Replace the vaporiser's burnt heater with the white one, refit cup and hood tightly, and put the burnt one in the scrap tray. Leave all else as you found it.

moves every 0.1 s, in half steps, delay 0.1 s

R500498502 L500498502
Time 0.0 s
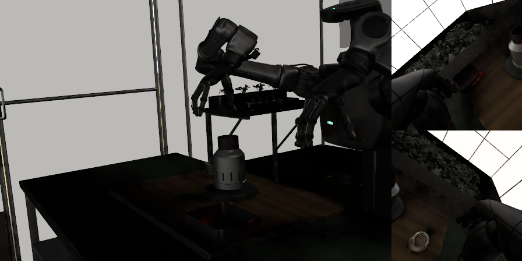C509 R519538575500600500407500464103t509490633i525612635m507613635r489613631e519500668 L570544468500600500593500536104t509510633i525388635m507387635r489387631e658551458

hold
Lr499511501
Lr499545493
L503496503i501500500r500563468
Lr501554444
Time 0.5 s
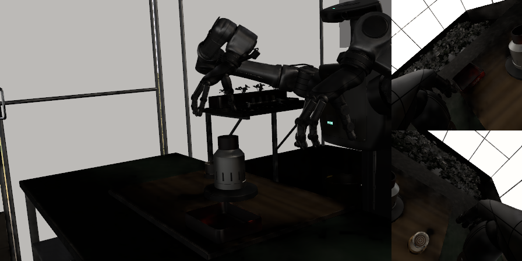C509 R518538575500600500407500464103t509490633i525612635m507613635r489613631e519500668 L570544468500600500593500536104t509510633i525388635m507387635r487418629e658551458

Lr502525450
hold
hold
R499498506 L499496504t500498501i500501500r500500497
R494498524 L493486512500504500500t501494501i500504501m500504500e501476496
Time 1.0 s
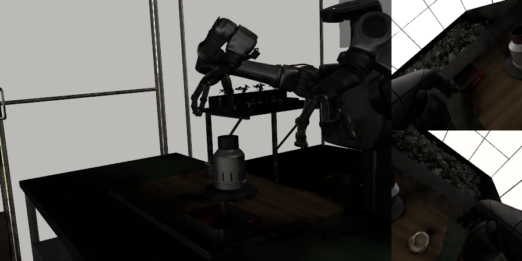C509 R518538575500600500407500464103t509490633i525612635m507613635r489613631e519500668 L570544468500600500593500536104t509510633i526388635m507387635r489457573e658550458

R487500546 L483474523498510500500t501493501i500506501m500507500e502450491
R479500565 L464472540498518500500t501491500i500506500m500510500e489438490
R472498573 L449480553500524500500m500505500e461456493
R476498563 L439486562500528500500i500503500m500504500e434488498
R483500547 L434492567500532502500t500502499i500503500e413504507
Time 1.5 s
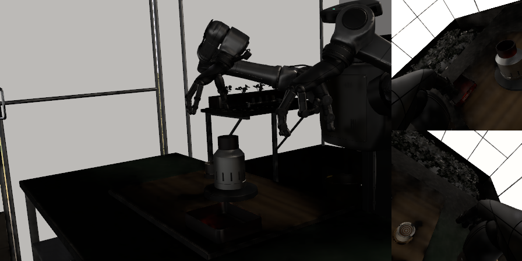C509 R513538590500600500407500464103t509490633i525612635m507613635r489613631e521501682 L560539477501600499598499522087t510499634i526396635m506397635r489457571e654539456

R492498527 L433494570502534501500t499500500i500501500
L433498570502534501500i500502500
L433498570500534502500
L431496572500534502500
L433496572500532502500
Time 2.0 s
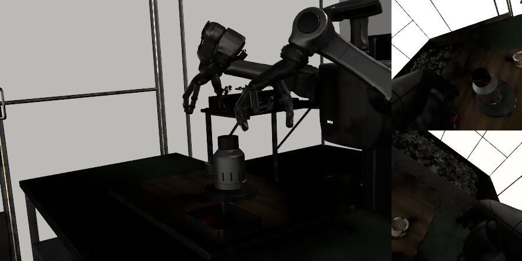C509 R511538594500600500407500464103t509490633i525612635m507613635r489613631e522501689 L541538496501600500599499490085t510499634i526399636m506398635r489457571e631540459

L435498569500532502500
L437504565500530502500
L444510559500528502500
L461518542500520502500
L476522527500518502500
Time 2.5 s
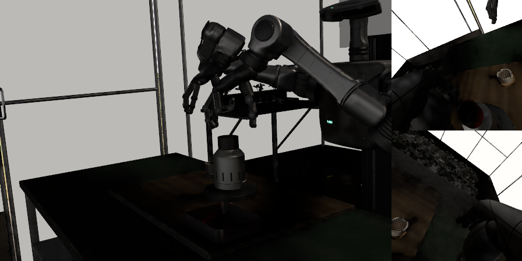C509 R511538594500600500407500464103t509490633i525612635m507613635r489613631e522501689 L524540513501600500593499462085t510499634i526399636m506398635r489457571e609541467

L491514513500546502500
L499504502500578500500e471508517
L502498500502592500500
L500498502502594500500
L502498501500594500500e458454523
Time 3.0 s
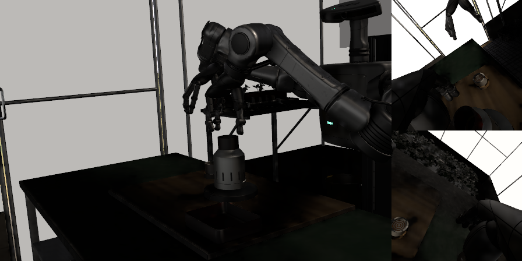C509 R511538594500600500407500464103t509490633i525612635m507613635r489613631e523502689 L522543515500600500554500416085t510499634i526399636m506398635r489457571e601543472

L502496501500596500500e465418517
Re498506499 L502494500500594500500e462402524
L502496500500592500500e453404536
L502498501500586500500e455416544
L502498501500580500500e458418549
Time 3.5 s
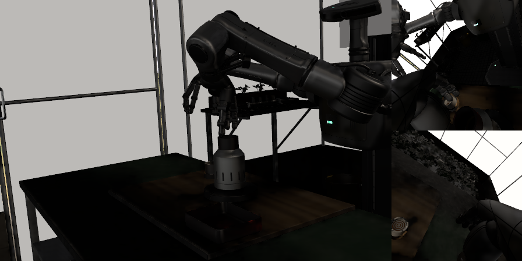C509 R511538594500600500407500464103t509490633i525612635m507613635r489613631e522502689 L522542516500600500468500405085t510499634i526399636m506398635r489457571e591522479

L502498501498570500500e467406551
L502496501498556500500e475404551
L502496500498538500500e482428545
hold
hold
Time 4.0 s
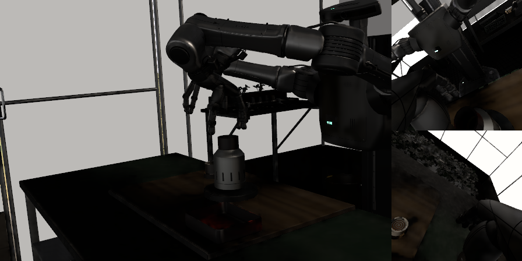C509 R511538595500600500407500464103t509490633i525612635m507613635r489613631e523502689 L522542516500600500425500434085t510499634i526399636m506398635r489457571e585499490

L503500497500500500500
hold
hold
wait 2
L504498501
R502496501 L505498503
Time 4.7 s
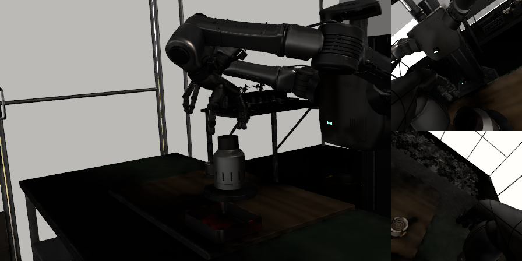C509 R511538594500600500407500464103t509490633i525612635m507613635r489613631e523502689 L522542516500600500425500434085t510499634i526399636m506398635r489457571e584498491

hold
hold
hold
L502520500t500498500i500502500m500504500
L502540500t501495500i500506500m500507500
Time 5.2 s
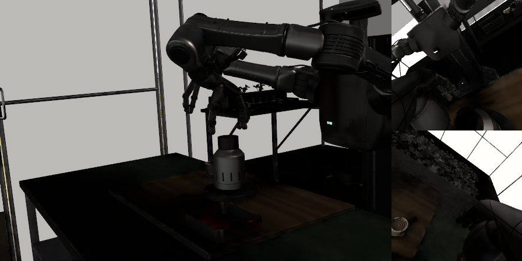C509 R511538595500600500407500464103t509490633i525612635m507613635r489613631e523502689 L522543516500600500425500434085t510499634i526399636m506398635r489457571e585498490

L502542500t501492500i500509500m500510500
L502532500t502490500i500511500m500510500e496516499
L502516501t502490500i500511500m500511500e495506503
Lt502490500i500511500m500511500
Lt502490500i500511500m500511500
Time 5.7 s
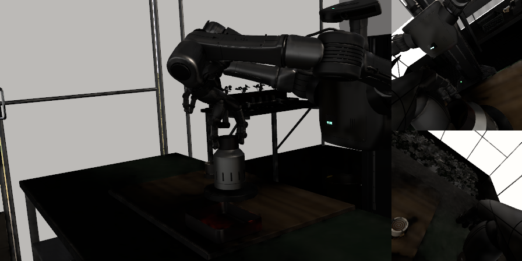C509 R511538595500600500407500464103t509490633i525612635m507613635r489613631e523502689 L522551516500600500425500434058t512487634i526413636m506413635r489457571e584502489

Lt502491500i500511500m500511500
Lt500503500m500504500
Lt501487498i499507498m500506498r500499499
Lt502471493i498513496m500512495r500500497
R502500500 Lt504459488i498518495m500518493
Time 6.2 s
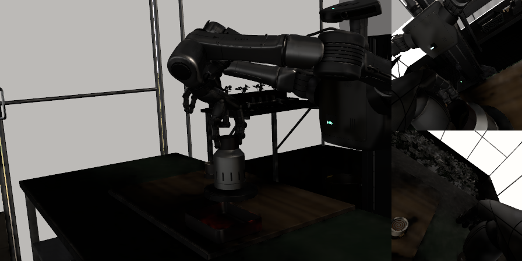C509 R511538595500600500407500464103t509490633i525612635m507613635r489613631e523502689 L522551516500600500425500434046t513483634i526421636m506420636r489456571e585502489

Lt504461488i498519495r500500497
L504498499500496500500t504460488i497522495m499521493r500500497
L504498499500480500500t504461488r500500497
L502498500500456502500t504460488r500499497
L502498500500428502500t504460487i497521494r500499497e544492461
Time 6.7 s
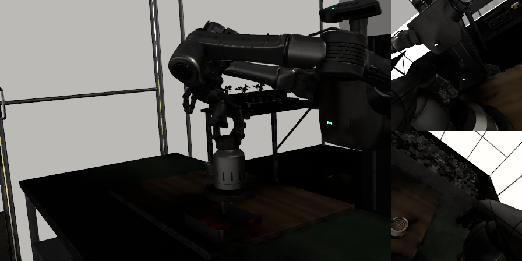C509 R511538595500600500407500464103t509490633i525612635m507613635r489613631e523502689 L522551516500600500432500426044t513481634i526421636m506421635r489457566e586502488

L504498499500408500500t504460487r500499497
L504498499500400500500t504460487r500499497e578480446
L504498499500398502500t504460487
L504498499500398502500t504460487r500499498e587464460
L504498499500398502500t504460487r500499498
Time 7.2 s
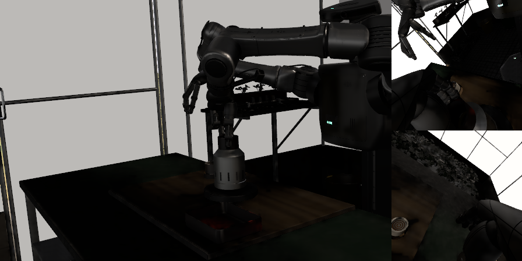C509 R511538595500600500407500464103t509490633i525612635m507613635r489613631e523502689 L522551516501600499513499401044t513481634i526421636m505421635r489455562e604497475

L504498499500400502500t504460487r500499499e577448486
L504498499500402502500t504460487m501520493
L504498499500410502500t504460487i497522494
L504498501500420502500t503461487e527428528
L506498501499424502500t503460487
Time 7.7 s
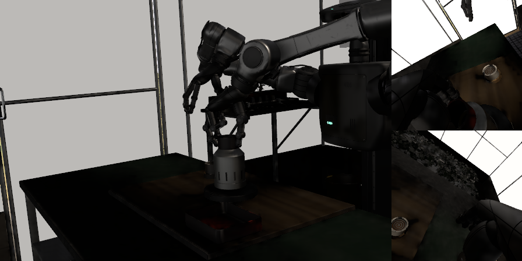C509 R511538595500600500407500464103t509490633i525612635m507613635r489613631e523502689 L521551516501600500586499449044t513481634i526421636m507420635r489454560e622482472

L507498502498426500500t503460487e503476514
L507498502500426500500t503461487e491510496
L507498502500418502500t503461487m499521492
L505498503498408500500t503461488
L505498503498402500500t503461488e437476546
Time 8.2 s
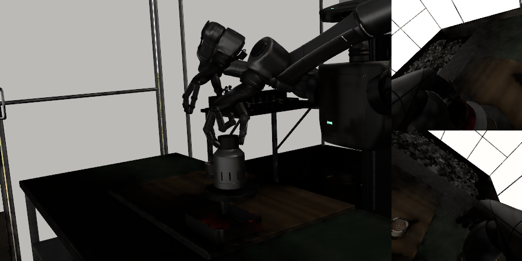C509 R511538594500600500407500464103t509490633i525612635m507613635r489613631e522502689 L522551515500600501598500521044t514480634i526420636m506420635r489454560e623475476

L503498503500400500500t503461488
L503498503500398498500t503461488e419468573
L503498503498398499500t503461488
R502498501 L503498503498398499500t503461488e417480584
L503498503498398499500t503461488
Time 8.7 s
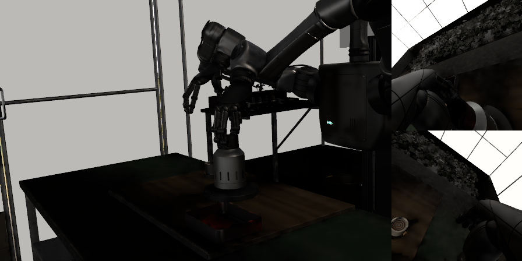C509 R511538594500600500407500464103t509490633i525612635m507613635r489613631e523502689 L522551515499600501539499592044t513481634i526421636m506420635r489454560e605468491

L502498501498398499500t503461488e426496584
L502498501500398498500t503461488e433502580
L503496503500410498500t503460487
L503498503500430498500t503461488
L502498501500456498500t503461488
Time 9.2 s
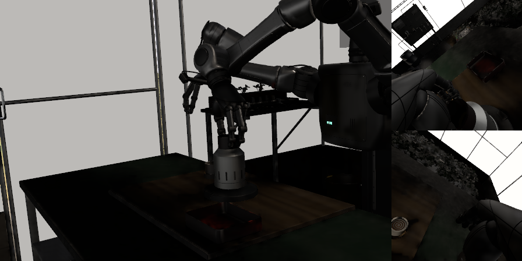C509 R511538595500600500407500464103t509490633i525612635m507613635r489613631e523502689 L522551516500600500453499588044t513481634i526421636m506420635r489454560e589467510

Lt503461488
L502498501500496500500t503461488
Lt503461488
Lt503461488
Lt501479496i498512498m501511497
L502498501500502500500t500499500i500501500m500501500
Lt500501500i500499500m500499500
